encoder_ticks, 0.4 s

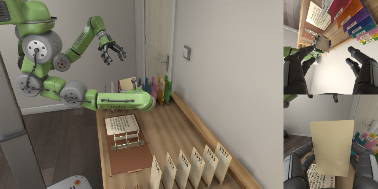R joints 34 -28 86 29 127 -138 41, 465 -178 211, 25 94 -24, 97 -23 8, 74, tips 18 -48 147, 18 42 146, -18 43 147, -18 -44 147. L joints -9 -12 81 69 163 148 -11, 477 -24 351, 14 -66 -74, 97 23 -3, 90, tips 18 53 147, 18 -53 147, -18 -53 147, -18 52 147. Torso joints 800. Base. Camera -48 -1060 719, 50 73 -46, 82 -57 -1
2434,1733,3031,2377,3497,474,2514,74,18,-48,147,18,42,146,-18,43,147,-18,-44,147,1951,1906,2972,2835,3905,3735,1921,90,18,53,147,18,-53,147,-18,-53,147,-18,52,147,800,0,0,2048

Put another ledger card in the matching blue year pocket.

2362,1693,3050,2322,3676,425,2575,59,18,-46,147,18,39,146,-18,40,147,-18,-41,147,1896,2000,2873,2872,3925,3791,1857,90,18,53,147,18,-53,147,-18,-53,147,-18,52,147,797,0,0,2048
